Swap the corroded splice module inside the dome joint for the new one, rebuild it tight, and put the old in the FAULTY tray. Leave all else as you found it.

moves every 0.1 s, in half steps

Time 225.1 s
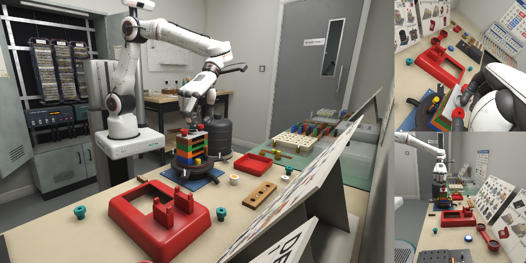C516 R502543424499600496435496424015t524541655i524593656m508561605r486557594l469555585e430455499

R501504503504598502500t500501500i500499500
R499506502504570502500t500505500i500495500
R497508501
Ri500495500
Ri501495500
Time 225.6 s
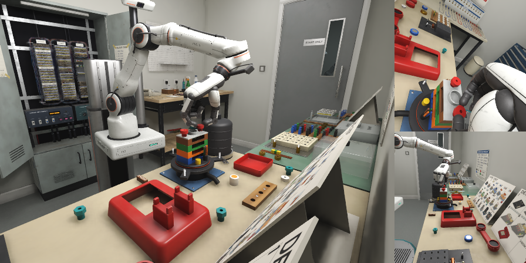C516 R502545425497600498407497464009t524545655i525589657m508561605r486557594l469555585e443463490

Rt500497500i501495500
R497498501500498500500t501502498i501496498r500500499l501500499
Rt502510495i502490494m500500496r500500496l501501497
R499500502500496500500t502517492i503484490m501500495l501501496
R497500501500470500500i503484492r500500496
R497498501500432500500t502518493i503482491m500500495r500500496l501501496
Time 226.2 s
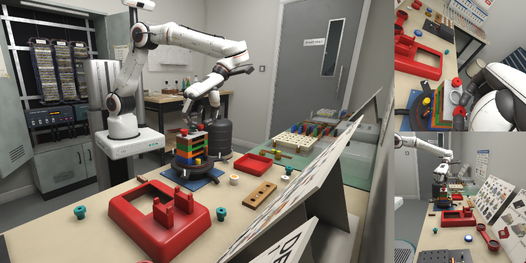C516 R502545425497600498411496455007t524545654i526587656m509561600r486557590l470556581e441461492

R497498501500410500500m500500496r500500496
R496500500501402498500m500500496r500500496l500501497
R495500502501404498500t502518492i503481491m500500496r500501496l500501497
R495502502501404498500
R495502502501408498500m500500496r499501496l500501497
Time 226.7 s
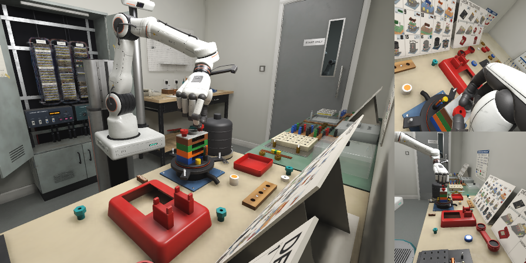C516 R502544424499600497479497402007t525545654i525587656m509561594r486558584l470558576e417450504

R495502502499418497500
R496502503499426497500m500501497r499501497l500501497
R495504504501434498500
R495504502501444498500m500502498r500502498
R495504502499456497500
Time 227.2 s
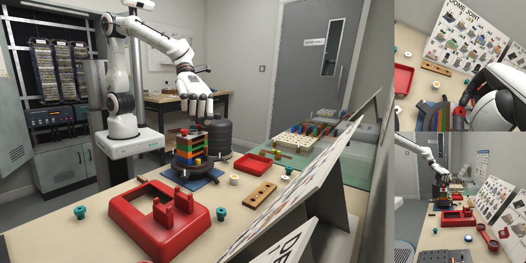C516 R502544424501600497545497411008t525546654i525587657m509563590r486559580l469559573e403448511

R496504503501462498500
R496504503501464498500r500502499
R496504503501466498500
R495504502500464500500
R495504502502464501500
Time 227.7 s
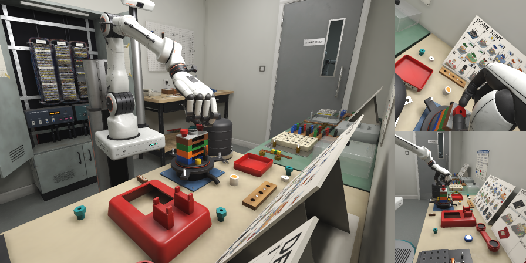C516 R502544424502600497573496432008t525546654i525587657m509564589r486561579l469559572e402448512

R495504502503464499500
R496504503503464499500
R496504503503464499500
R496504503503464499500
R496502503503460499500
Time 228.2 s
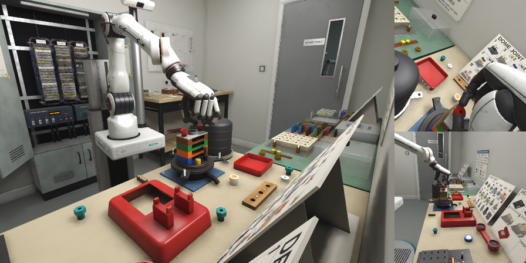C516 R502544424503600498592497460008t525546655i525587657m509564589r486561579l469559572e404448508

R496502503503452499500
R496502503503444499500
R496502503503440499500
R497502501503434499500
R497502501503422499500
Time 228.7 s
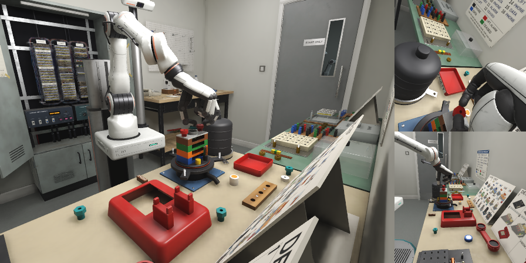C516 R502544424503600499600497505008t524546655i525587657m509564589r486561579l469559572e412450497

R497502501504412500500
R497500501504408500500
R498500499504408500500
R498500499504438502500
R497500501504476502500t501515493i503485492
